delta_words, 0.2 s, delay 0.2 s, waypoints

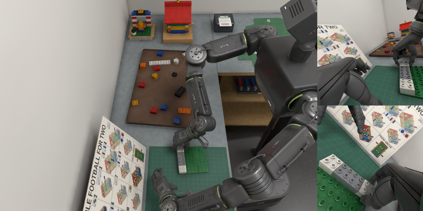R 50 1060 562, 0 100 0, -100 0 -5, 15, tips 13 20 104, 13 58 105, 6 37 53, -8 34 48, -18 34 43. L -10 1028 407, 20 81 55, 66 30 -69, 81, tips 13 10 103, 18 -89 104, 3 -90 105, -11 -90 102, -24 -88 86. Base. Camera 1093, -4 79 61, 100 5 0

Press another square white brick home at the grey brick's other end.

R left 1 down 9 near 1 tipnear 1 tipright 2 close 15t503530489i505471488m500500500r499501499l500500500 L down 1 tipaway 0t500500500i500500500 B501500500
